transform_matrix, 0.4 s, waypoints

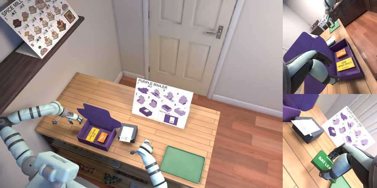R 510 -229 1010, -1 -1 -100, 96 28 -1, 40, tips 13 10 105, 18 62 105, 4 63 106. L 438 264 1078, 0 0 -100, -53 85 0, 40, tips 12 -13 104, 18 -65 105, 4 -66 105. Base. Camera -77 -545 2446, 54 30 -79, 46 -89 -3
right matrix: -0.279 0.960 -0.005 0.510 0.960 0.279 -0.007 -0.229 -0.005 -0.007 -1.000 1.010; gripper: 0.040; thumb: 0.013 0.010 0.105; index: 0.018 0.062 0.105; middle: 0.004 0.063 0.106
left matrix: -0.850 -0.527 -0.001 0.438 -0.527 0.850 0.001 0.264 0.001 0.002 -1.000 1.078; gripper: 0.040; thumb: 0.012 -0.013 0.104; index: 0.018 -0.065 0.105; middle: 0.004 -0.066 0.105
base: 0.000 0.000 0.000

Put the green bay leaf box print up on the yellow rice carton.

right matrix: -0.667 0.745 -0.004 0.496 0.745 0.667 -0.007 -0.092 -0.002 -0.007 -1.000 1.015; gripper: 0.025; thumb: 0.014 0.022 0.103; index: 0.017 0.055 0.104; middle: 0.004 0.058 0.104
left matrix: -0.850 -0.527 -0.001 0.438 -0.527 0.850 0.001 0.265 0.001 0.001 -1.000 1.078; index: 0.019 -0.065 0.105
